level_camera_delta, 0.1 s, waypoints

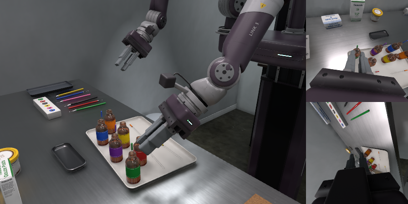R -113 233 865, -56 63 -54, 69 71 13, 17. L -19 305 469, -73 66 -16, -22 -1 98, 16. Camera 1252, 0 40 92, 100 1 0

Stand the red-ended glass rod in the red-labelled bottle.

R505506485508497498500 L519492500500500499500
